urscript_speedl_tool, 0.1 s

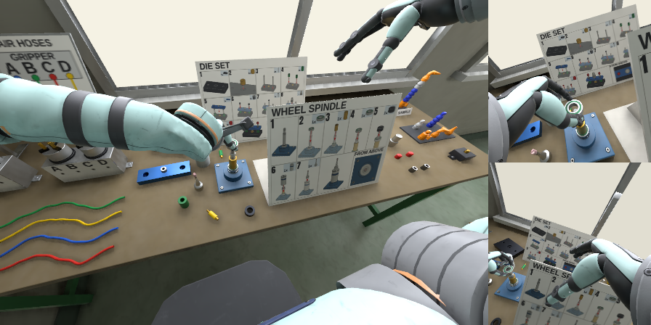R 195 107 312, -47 88 -3, -7 0 100, 81, tips 13 -10 103, 18 89 104, 3 90 105. L -19 320 321, 46 86 20, 40 0 -92, 19, tips 13 -18 104, 13 -61 105, 5 -37 55. Base. Head -19 44. Camera 492, 4 79 62, 100 -5 0

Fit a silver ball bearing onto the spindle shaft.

speedl(in_tool([0.000, 0.000, 0.000, 0.00, 0.00, 0.00]), a=5) # right
rq_move(0) # right
set_thumb([0.000, 0.000, 0.000]) # right
set_index([0.000, 0.000, 0.000]) # right
set_middle([0.000, 0.000, 0.000]) # right
speedl(in_tool([-0.023, 0.000, 0.032, 0.00, 0.00, 0.00]), a=5) # left
rq_move(244) # left
set_thumb([0.000, 0.000, 0.000]) # left
set_index([0.000, 0.000, 0.000]) # left
set_middle([0.000, 0.000, 0.000]) # left
set_base([0.000, 0.000, 0.00])
set_head([0.00, 0.00])
